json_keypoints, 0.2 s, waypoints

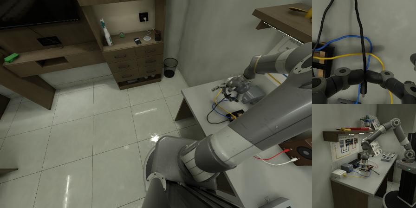R 516 -253 128, 1 1 -100, 78 63 1, 0, tips 0 -11 157, 30 95 176, 0 12 159, -30 95 176. Base. Camera 7 169 741, 51 9 -86, 18 -98 0
{"arm": {"points": [515.5, -254.6, 247.8, 508.3, -259.5, 127.7, 523.9, -247.0, 127.9], "thumb": [0.0, -11.2, 157.3], "index": [30.3, 94.8, 175.9], "middle": [0.0, 11.7, 159.3], "ring": [-30.3, 95.1, 176.0]}, "base": [0.0, 0.0, 0.000]}

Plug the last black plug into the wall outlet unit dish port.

{"arm": {"points": [520.1, -363.0, 205.1, 535.9, -356.3, 85.9, 553.1, -347.1, 90.4], "thumb": [0.0, -6.4, 154.3], "index": [30.3, 95.5, 176.0], "middle": [0.0, 4.7, 155.2], "ring": [-30.3, 94.9, 176.0]}, "base": [0.2, 0.0, -0.001]}
